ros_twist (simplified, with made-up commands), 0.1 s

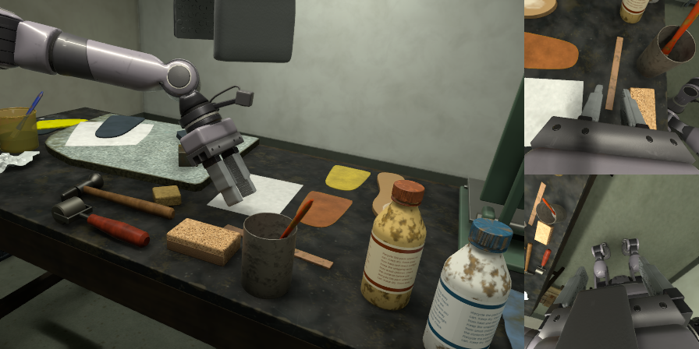R 341 2 352, 0 0 -100, 0 -100 0, 94. L 473 372 75, 39 -45 -81, -75 -66 0, 33. Camera 293 -194 357, 33 86 -38, 94 -33 6

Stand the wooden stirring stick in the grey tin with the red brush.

right_twist: {linear: {x: 0.000, y: 0.000, z: 0.000}, angular: {x: 0.00, y: 0.00, z: 0.00}}
right_gripper: {position: 0.094}
left_twist: {linear: {x: 0.000, y: 0.000, z: -0.081}, angular: {x: 0.00, y: 0.00, z: 0.00}}
left_gripper: {position: 0.028}
